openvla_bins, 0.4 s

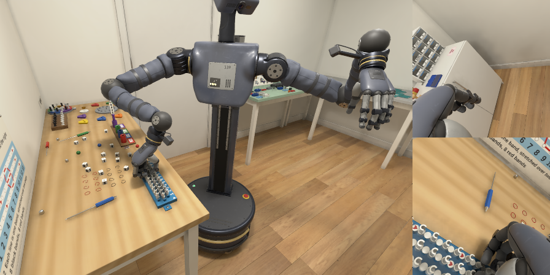R -222 149 772, 10 86 51, -86 33 -39, 1, tips 17 33 106, 20 56 100, 7 44 74, -10 40 66, -22 39 59. L 443 -60 590, -3 89 46, 25 -44 86, 96, tips 15 12 123, 21 -106 124, 4 -106 125, -13 -107 122, -28 -104 102. Base. Camera 530, 3 -88 -47

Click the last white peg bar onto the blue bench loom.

128 126 127 128 128 128 22 128 128 128 127 130 130 128 128 128 128 128 128 128 128 128 128 128 128 128 128 128 255 128 128 128 128 128 128 128 128 128 128 128 128 128 128 128 128 128 128
